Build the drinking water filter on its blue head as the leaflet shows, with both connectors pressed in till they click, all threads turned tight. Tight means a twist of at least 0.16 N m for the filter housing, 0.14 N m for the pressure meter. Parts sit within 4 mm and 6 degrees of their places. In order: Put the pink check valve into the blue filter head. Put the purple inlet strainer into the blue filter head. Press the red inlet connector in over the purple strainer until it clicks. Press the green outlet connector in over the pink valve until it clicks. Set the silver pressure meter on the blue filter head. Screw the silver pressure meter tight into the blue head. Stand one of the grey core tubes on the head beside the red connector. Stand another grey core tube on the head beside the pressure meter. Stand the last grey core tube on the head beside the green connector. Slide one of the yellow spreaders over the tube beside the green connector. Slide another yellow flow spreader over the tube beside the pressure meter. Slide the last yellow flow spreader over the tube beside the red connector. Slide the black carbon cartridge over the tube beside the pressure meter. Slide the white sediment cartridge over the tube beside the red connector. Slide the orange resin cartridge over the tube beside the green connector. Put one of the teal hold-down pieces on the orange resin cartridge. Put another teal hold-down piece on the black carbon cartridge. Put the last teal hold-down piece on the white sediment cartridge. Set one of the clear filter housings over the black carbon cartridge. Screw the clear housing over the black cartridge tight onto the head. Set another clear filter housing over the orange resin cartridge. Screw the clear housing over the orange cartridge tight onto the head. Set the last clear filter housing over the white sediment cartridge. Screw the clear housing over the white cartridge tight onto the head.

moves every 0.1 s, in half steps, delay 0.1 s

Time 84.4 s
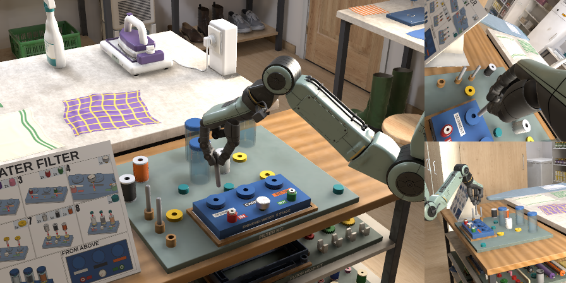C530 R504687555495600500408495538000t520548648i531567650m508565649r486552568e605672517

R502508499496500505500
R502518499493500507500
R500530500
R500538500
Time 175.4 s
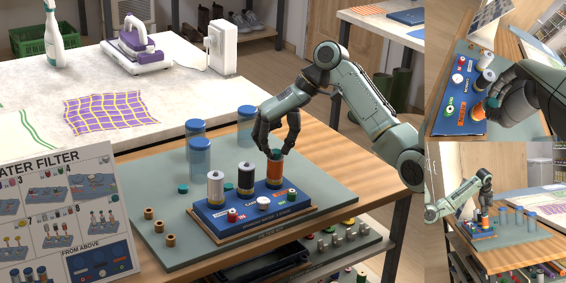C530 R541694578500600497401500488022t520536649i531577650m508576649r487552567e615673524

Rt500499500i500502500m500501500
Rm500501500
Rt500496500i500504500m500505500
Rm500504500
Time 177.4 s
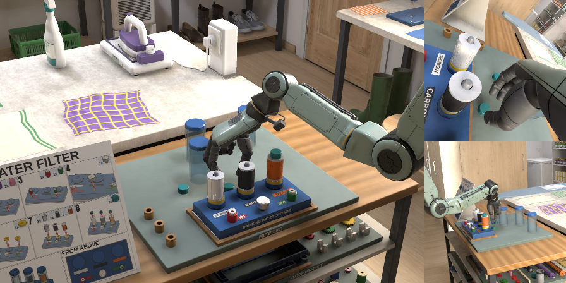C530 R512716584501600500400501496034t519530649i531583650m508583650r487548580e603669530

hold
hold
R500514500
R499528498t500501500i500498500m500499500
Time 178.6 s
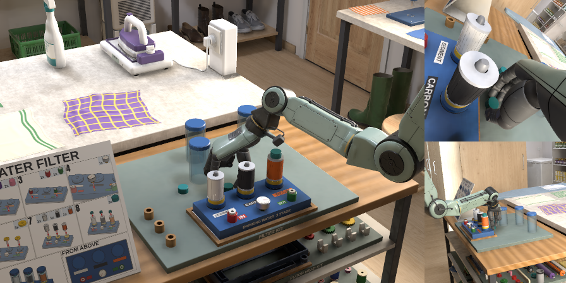C530 R512724584500600500400500496026t520535648i531578650m508581649r487548579e603669530

Rt500503500i500495500m500496500
Rt500504500
Rt500501500i500499500m500496501
Rt500499500i500501500m500499501
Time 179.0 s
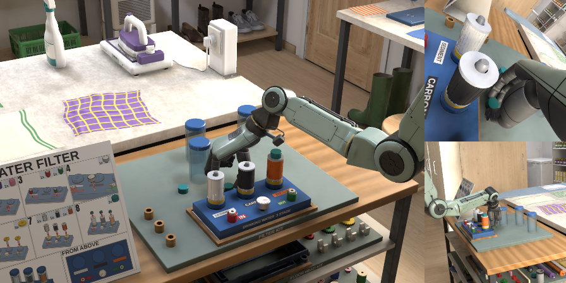C530 R512724584500600500400500496022t520536649i531576650m508578650r487549579e603669530

Rt500504499i499497499m500499499
Rt501509498i499494499m500498498r500500497
Rt501507499i499496499m500499499r500500496
Ri500496499m500498499
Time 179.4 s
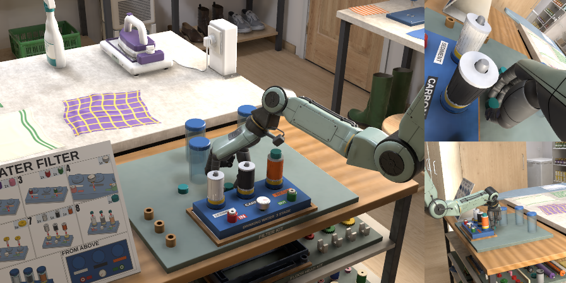C530 R512724584500600500400500496021t519536649i531575650m508577649r487549578e603669530

Rt501506498r500500497
Rt501507498r500500497
Ri499496499r500500497
Rr500501497
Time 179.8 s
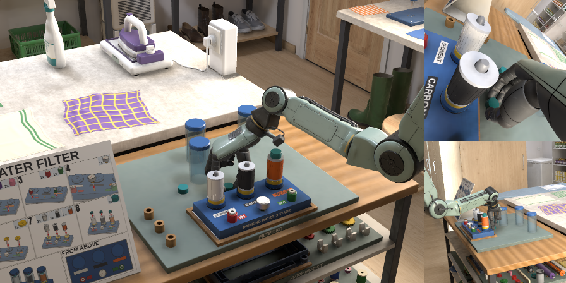C530 R512724584500600500400500496021t520536648i531575650m508577649r487549574e603669530

R500496500r500501497
R500476500
R500450500r500501497
R501424497
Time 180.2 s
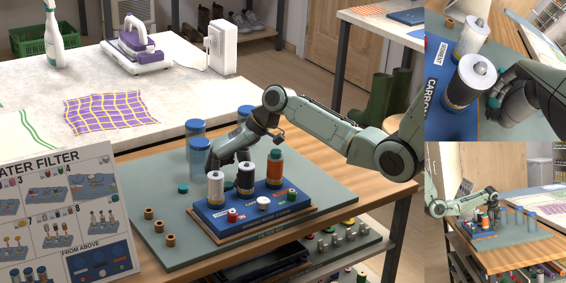C530 R512720584500600500400500496021t520536648i531575650m508577649r487550570e603669530

R504406495
R507398489t501508498i499495498m500497499r500501499
R512398481t501509498m500496499
R520410464i499494499
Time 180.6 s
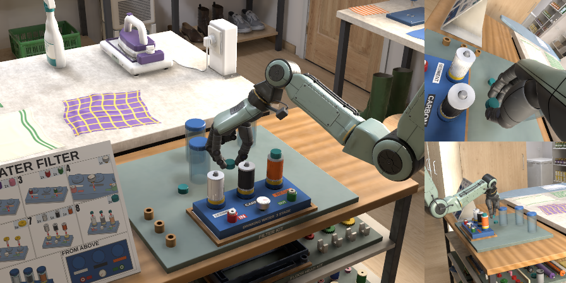C530 R513700582500600501400500496021t520537648i531575650m508577649r487551568e602669531

R530426449
R534454441
R534482444
R524506459
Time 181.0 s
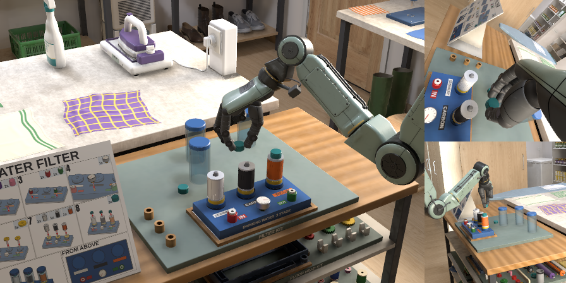C530 R519686571500600501400500496020t520537648i531575651m508577649r487551568e606671525

R514516477
R506514491
hold
hold
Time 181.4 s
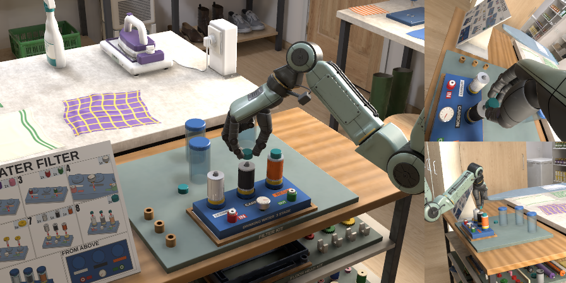C530 R522688566500600500400500496020t520537648i531575651m508577649r487551568e609672523

hold
R501510502492500503500
R499520503484500505500
R499522503
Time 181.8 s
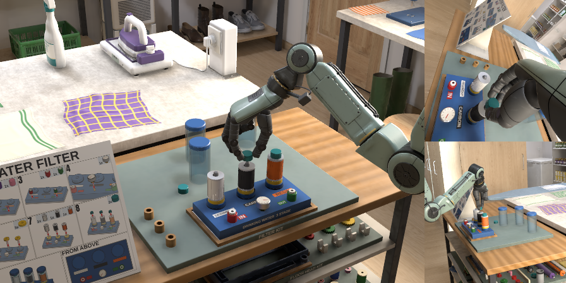C530 R522691566498600494400498496020t520537648i531575651m508577649r487551568e609672523

R501518502
R502514499
R501510497
hold
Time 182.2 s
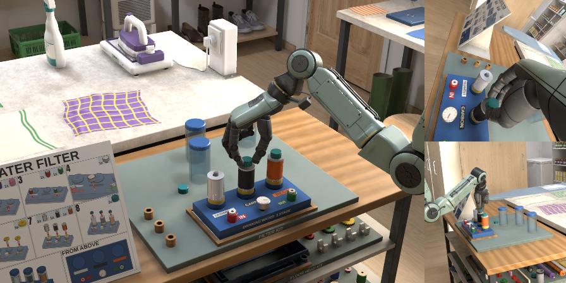C530 R522694566498600493400498496020t520537648i531575651m508577649r487551568e610672522

R500502500
hold
hold
Rt501507498i499496498m500497499
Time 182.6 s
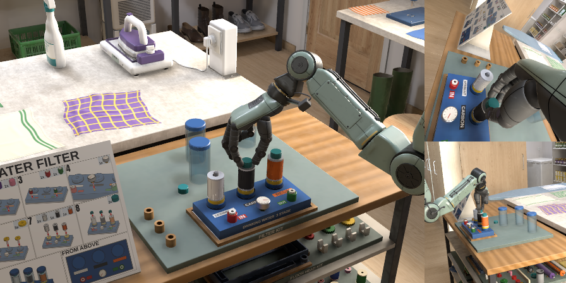C530 R522694566498600493400498496020t520537648i531575651m508577649r487551568e610672522

Rt500502500i500499500m500499500
Rt500499500i500501500m500501500
hold
Rt500499500i500501500m500501500
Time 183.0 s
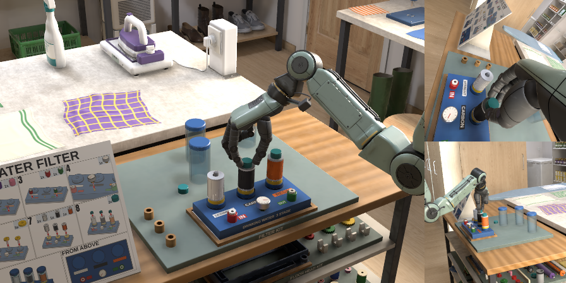C530 R522694566498600493400498496023t519535649i531576651m508578650r487551568e610672522

Ri500501500m500501500
Rt500497500i500503500m500503500
Rt500495500i500506500m500505500r500499503
Rt500496500r500498507
Rm500501500r500497508
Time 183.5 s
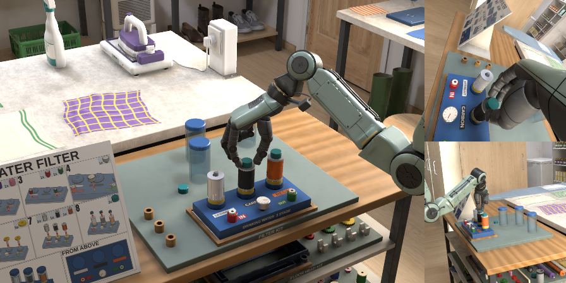C530 R522694566498600493400498496031t519531649i531581651m508582650r487551569e610672522

R498496501i500500499r500499507
R495476503t500499500i500501499m500501500r500499505
R485458507500498500500m500501500r500500503
R451466519503494501500i500501500
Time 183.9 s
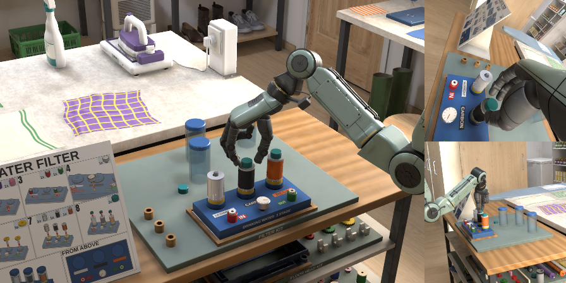C530 R521691567498600493400498496034t519530649i531583650m508583650r487548578e608671525

R416488531504490500500r500500501
R399504539503488498500
R398514540504488500500
R405528537506488501500
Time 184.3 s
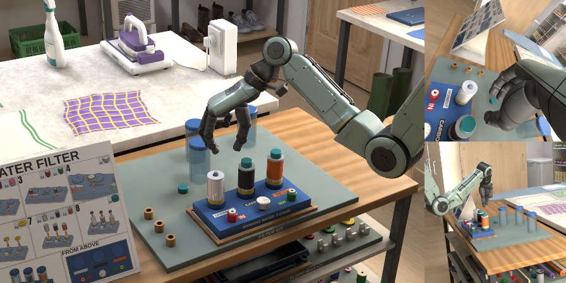C530 R503688574500600495401499488035t519529649i531583650m508583650r487548580e592664536

R415540534506490501500
R428560528506492501500
R443582521506492501500
R465588515
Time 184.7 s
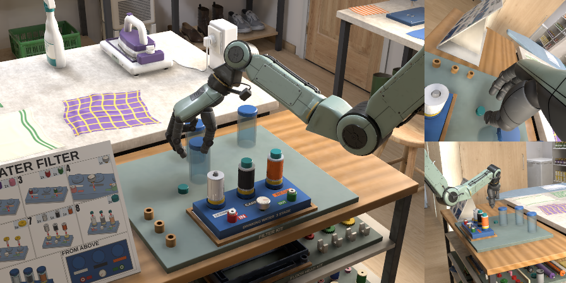C530 R486699580501600498402501480035t519529649i531583650m508583650r487548580e580657542

R484580508
R497562502
R502544499
R502526499
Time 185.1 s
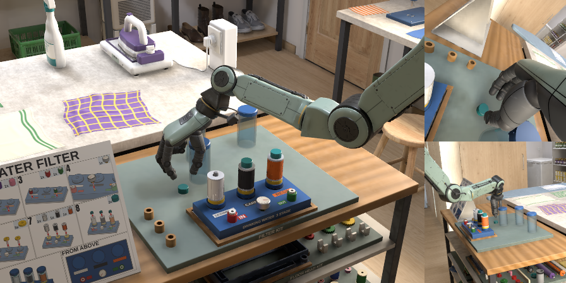C530 R482715582500600499402500479035t519529649i531583650m508583650r487548580e579656542

hold
hold
hold
R499514498
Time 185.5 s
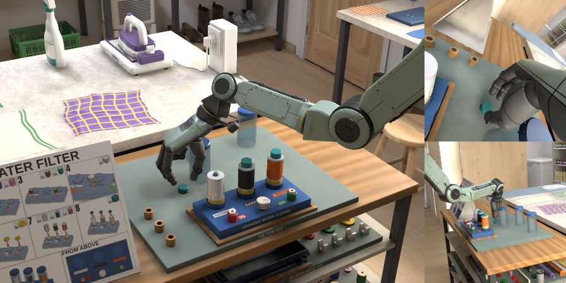C530 R482717582500600500402500479035t519529649i531583650m508583650r487548580e579656542

R497528499t500502500i500499500m500499500
R497530499t501502500
R500524500t501506499i499498500m500497500r500500498
R502516499t500502500i500498500r500501500
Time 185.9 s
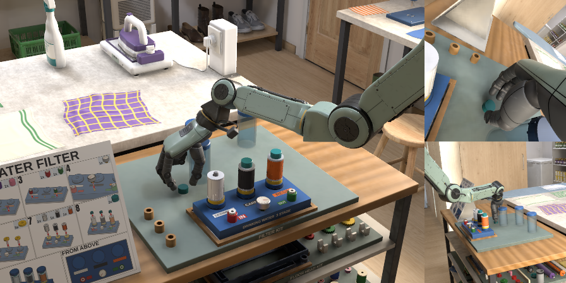C530 R481722582500600500402500479033t519531649i531583650m508583650r487548580e579656543

R500508500i500499500m500499500r500500501
Rt500504499i500498499m500498499r500500499
Rt500500501i500498500m500499500r500500501
Rt500502500i500499500m500499500r500500499
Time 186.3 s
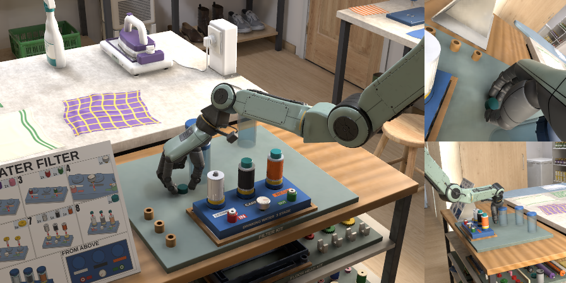C530 R481724582500600500402500479026t520535648i531580649m508580649r487548579e579655543

Rt500499501i500501501m500500501r500500501
Rt500503500i500498500m500497500
Rt500504500i500496500m500495500
Ri500495500m500495500
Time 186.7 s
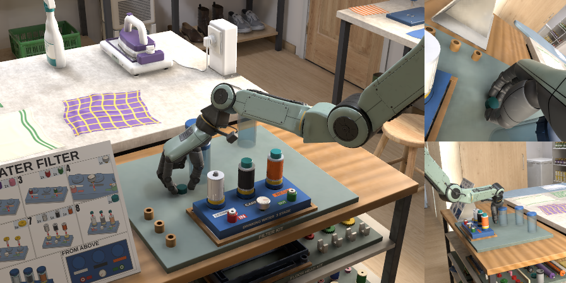C530 R481724582500600500402500479024t520536649i531579650m508578650r487548580e579655543

Rt500500499i500496500m500501500
Rt500504499i500500499m500499499
Rt501509498i499499499m500497498r500500498
Rr500500496
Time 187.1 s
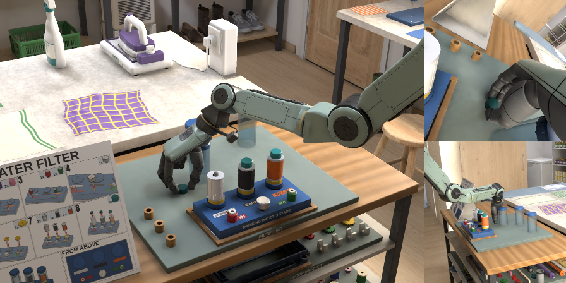C530 R481724582500600500402500479022t520536649i531577650m508577650r487548580e579655543

hold
Rt500507498i500497499r500500496
Rr500500497
Ri500496499m499496499r500500497
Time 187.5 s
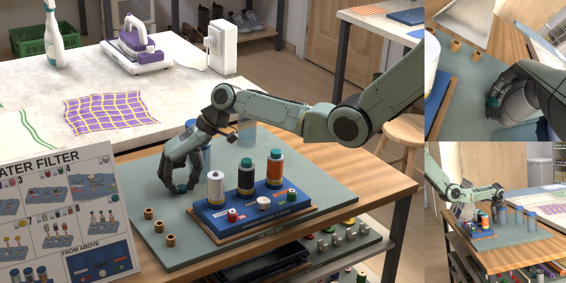C530 R481724582500600500402500479021t520537649i531577650m509577650r487549575e579655543

R501496502r500501497
R503478501t500508498r500501497
R502454499r500501497
R502428496r500501497
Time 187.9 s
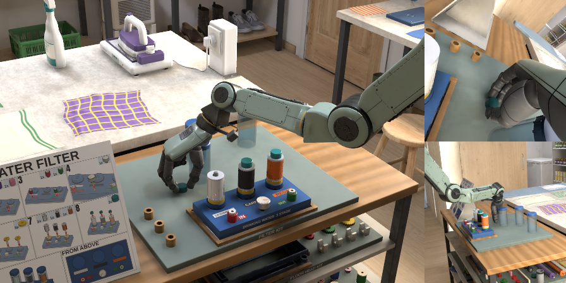C530 R482721582500600500402500479021t520538648i531577649m508577650r487550571e579656542

R505410492t501509498i499496499m500495498
R511404484r500501498
R519406474r500501499
R533416458499498498500
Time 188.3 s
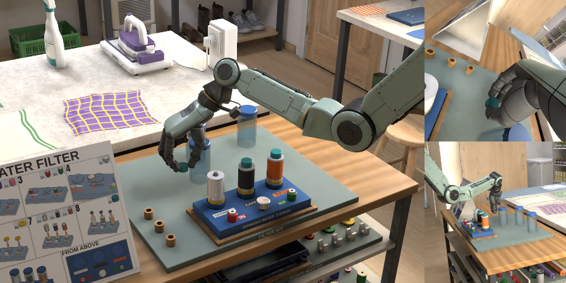C530 R483701579499600500402499479020t520538649i531577649m508577649r487551568e582658540

R546432446
R555456433
R557476429
R553492437
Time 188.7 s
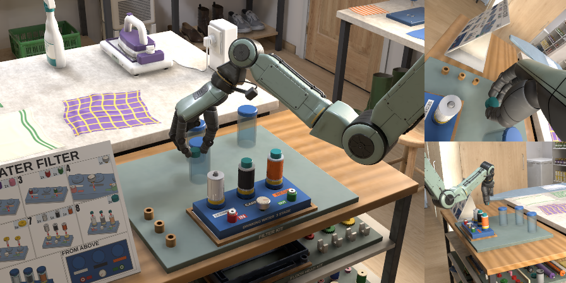C530 R494688567499600501402499479020t520538649i531577649m508577649r487551568e590665532

R545500447
R532504461
R519506474
R509504488
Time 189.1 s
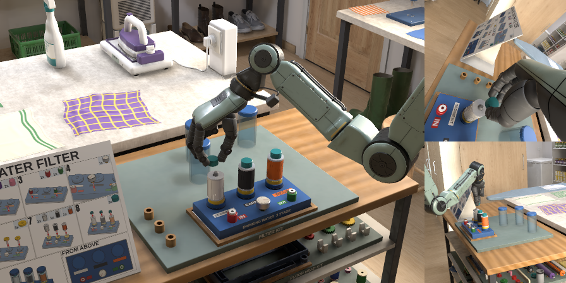C530 R503688557500600500402500479020t520538649i531577649m508577649r487551568e597669526

hold
R500500500
hold
R500502500
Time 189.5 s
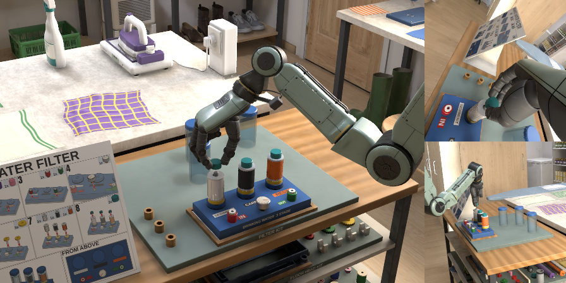C530 R503688555500600500402500479020t520538649i531577649m508577649r487551568e597669526

R502510499
R502520499
R501522502
R501520502
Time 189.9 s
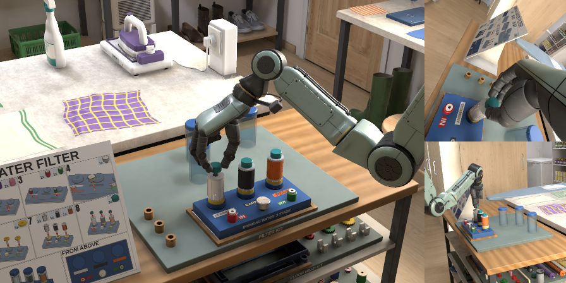C530 R503692555500600500402500479020t520538649i531577649m508577649r487551568e598669525

R500514500t500509498i499495499
R500508500
R500504500
hold
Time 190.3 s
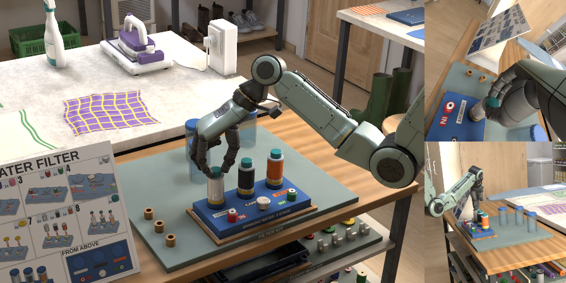C530 R503694556500600500402500478020t519537649i530577650m508577649r487551568e599669525

hold
hold
Rt500505499i500498500m500498500
Rt501500500i500499500m500499500
Rt500499500i500501500m500501500
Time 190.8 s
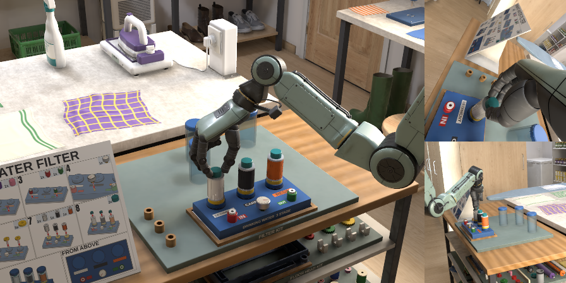C530 R503694556500600500402500478021t519537649i531577650m508577650r487551568e599669525

hold
Rt500499500i500501500m500501500
Ri500502500m500502500
Rt500495500i500505500m500505500r500500501
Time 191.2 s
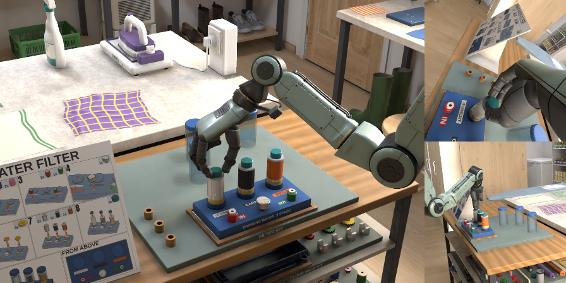C530 R503694556500600500402500478025t519535649i531579650m508579650r487551568e599669525

Rt500495500r500498506
Rm500502500r500499506
Ri500499500r500499507
R499490503499502498500t500497500i500501500m500501500r500499506
